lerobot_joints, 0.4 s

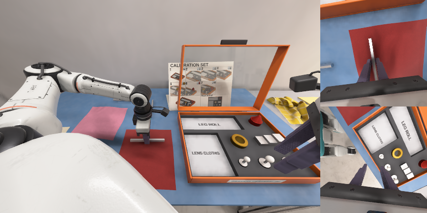R joints 98 29 -77 98 100 -106 -19, 440 -110 198, 0 0 -100, 100 0 0, 52. L joints 93 75 -104 132 83 -81 8, 324 296 19, 0 0 -100, -76 -64 0, 20. Torso joints 343. Base. Head 40 40. Camera 135 55 482, 59 49 -64, 64 -77 0
{"right_j1.pos": 98.2, "right_j2.pos": 29.2, "right_j3.pos": -77.0, "right_j4.pos": 98.0, "right_j5.pos": 99.7, "right_j6.pos": -105.6, "right_j7.pos": -19.1, "right_grip.pos": 40, "left_j1.pos": 92.7, "left_j2.pos": 75.0, "left_j3.pos": -104.2, "left_j4.pos": 132.2, "left_j5.pos": 82.6, "left_j6.pos": -81.0, "left_j7.pos": 7.9, "left_grip.pos": 16, "t1.pos": 343.2, "forward.pos": 0.0, "left.pos": 0.0, "turn_left.pos": 0.0, "pan.pos": 40.0, "tilt.pos": 40.0}

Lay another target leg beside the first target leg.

{"right_j1.pos": 98.2, "right_j2.pos": 29.3, "right_j3.pos": -76.9, "right_j4.pos": 98.0, "right_j5.pos": 99.7, "right_j6.pos": -105.6, "right_j7.pos": -19.1, "right_grip.pos": 40, "left_j1.pos": 93.5, "left_j2.pos": 75.2, "left_j3.pos": -103.4, "left_j4.pos": 132.5, "left_j5.pos": 83.7, "left_j6.pos": -82.0, "left_j7.pos": 7.8, "left_grip.pos": 25, "t1.pos": 343.2, "forward.pos": 0.0, "left.pos": -0.1, "turn_left.pos": 0.0, "pan.pos": 40.0, "tilt.pos": 40.0}
